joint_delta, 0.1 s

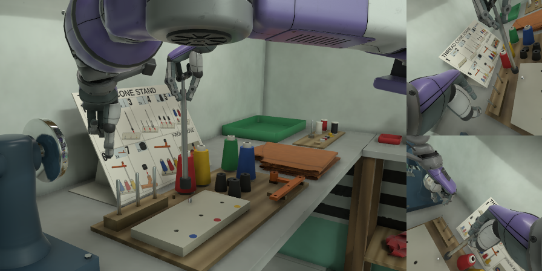R joints 141 14 -106 96 78 -58 65, 539 84 274, 1 0 -100, 91 41 1, 5, tips 15 37 124, 24 57 126, 6 57 125, -10 42 56. L joints 127 62 -107 90 105 -46 -18, 576 273 183, 0 0 -100, -77 64 0, 10, tips 15 -29 124, 15 -64 125, 6 -43 75, -10 -40 66. Torso joints 417. Base. Camera 41 734 360, 55 -81 -21, -82 -57 1

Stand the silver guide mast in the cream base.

R509486503542478473577495t501513495i498492497m500493497r500501499 L500500500500500500500501t500500500i499500500m500500501r500500500 B500500500
